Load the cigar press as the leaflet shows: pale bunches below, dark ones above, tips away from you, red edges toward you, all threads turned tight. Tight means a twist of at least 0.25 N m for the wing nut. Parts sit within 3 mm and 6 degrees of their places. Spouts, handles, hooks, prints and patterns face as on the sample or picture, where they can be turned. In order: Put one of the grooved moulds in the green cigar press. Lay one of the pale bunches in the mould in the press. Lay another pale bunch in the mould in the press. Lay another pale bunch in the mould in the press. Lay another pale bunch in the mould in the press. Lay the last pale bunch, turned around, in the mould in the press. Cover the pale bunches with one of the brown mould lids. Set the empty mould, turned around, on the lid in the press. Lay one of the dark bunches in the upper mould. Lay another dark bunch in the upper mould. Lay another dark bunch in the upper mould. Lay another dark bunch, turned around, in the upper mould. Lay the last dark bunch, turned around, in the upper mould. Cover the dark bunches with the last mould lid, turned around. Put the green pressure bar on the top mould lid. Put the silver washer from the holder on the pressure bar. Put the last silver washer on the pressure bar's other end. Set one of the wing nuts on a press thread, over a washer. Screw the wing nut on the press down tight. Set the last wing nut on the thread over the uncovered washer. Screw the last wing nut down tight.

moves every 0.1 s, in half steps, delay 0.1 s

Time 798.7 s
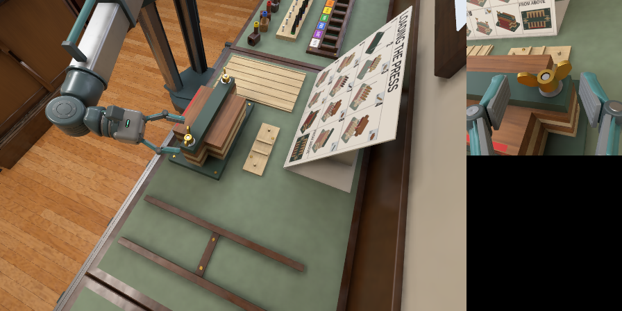C563 R462610322593536498487528405068e411588348

R516486509561540570500
R524486512567552580500
R529488516566566589500
R532488517562578594500
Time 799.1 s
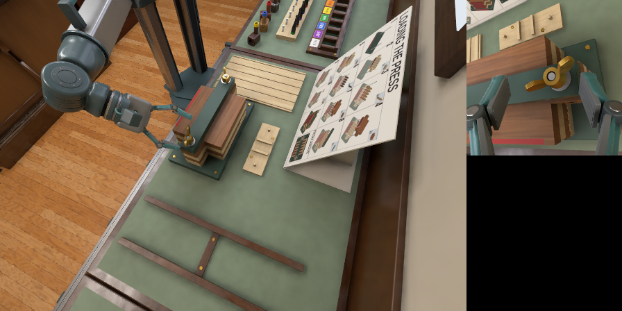C563 R465608324572569499454547425068e422571349

R532492517550584594500
R531494516538584590500
R527502515526580582500
R521508513515572570500
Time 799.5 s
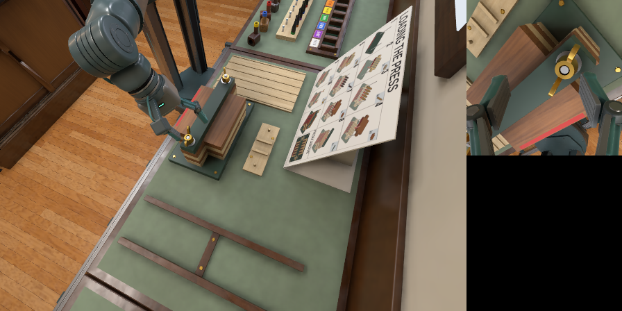C563 R470607326531595500410529466068e447555351

R516514509508554553500
R510514507503536537500
R505510504502520520500
hold
